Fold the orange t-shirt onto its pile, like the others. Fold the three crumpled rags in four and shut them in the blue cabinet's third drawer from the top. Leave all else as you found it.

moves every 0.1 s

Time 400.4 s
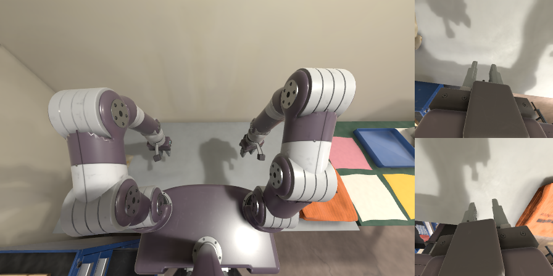C557 R551664332500600500594500535038e550544302 L446664329500600500600500500030e450547292 E500557

L479504505
L467507508
L459509511
L454512512
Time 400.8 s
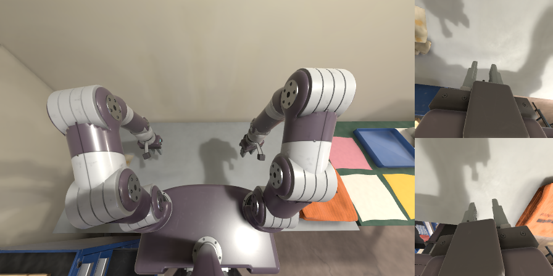C557 R551664332500600500594500535038e550544302 L435667332501600500600499500030e444550296 E500557

L452515513
L452517512
L452518511
L453519510500499502500
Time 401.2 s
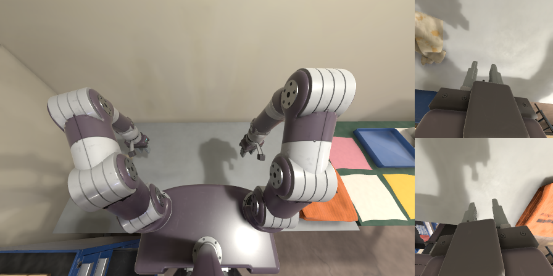C557 R552664332500600500594500535038e550544302 L413675338501600500600499500030e432558304 E500557

L454520510
L455521510
L456522510
L457522509
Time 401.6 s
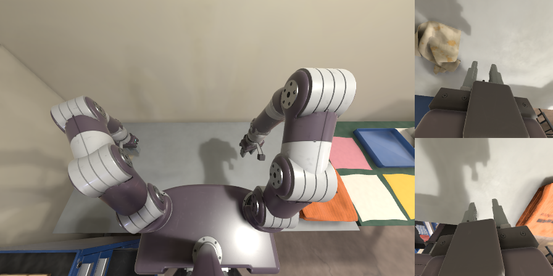C557 R552664331500600500594500535038e550544302 L394684343501600499600499501030e420569309 E500557

L457524508
L458527508
L460529508
L463530507
